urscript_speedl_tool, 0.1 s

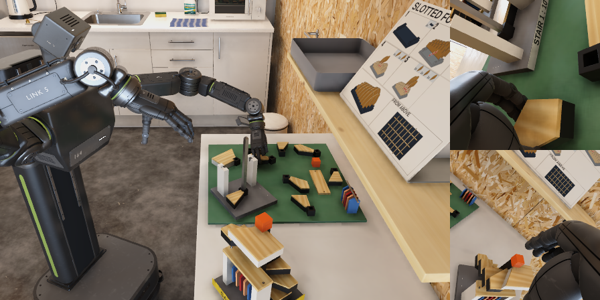R -119 381 661, 14 99 1, 99 -14 4, 81, tips 13 -10 103, 18 89 104, 3 90 105, -11 90 102, -24 88 86. L 143 770 1174, 26 96 -4, 15 0 99, 32, tips 12 -15 105, 20 -61 105, 5 -58 105, -8 -33 51, -17 -33 46. Base. Camera 1561, 1 53 85, 100 -1 0

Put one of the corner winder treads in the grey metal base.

speedl(in_tool([0.000, 0.000, 0.000, 0.00, 0.00, 0.00]), a=5) # right
rq_move(0) # right
set_thumb([0.000, 0.000, 0.000]) # right
set_index([0.000, 0.000, 0.000]) # right
set_middle([0.000, 0.000, 0.000]) # right
set_ring([0.000, 0.000, 0.000]) # right
set_little([0.000, 0.000, 0.000]) # right
speedl(in_tool([-0.049, -0.005, -0.206, -0.15, -0.01, -0.55]), a=5) # left
rq_move(201) # left
set_thumb([0.000, 0.000, 0.000]) # left
set_index([0.000, 0.000, 0.000]) # left
set_middle([0.000, 0.000, 0.000]) # left
set_ring([0.000, 0.000, 0.000]) # left
set_little([0.000, 0.000, 0.000]) # left
set_base([0.000, 0.000, 0.00])
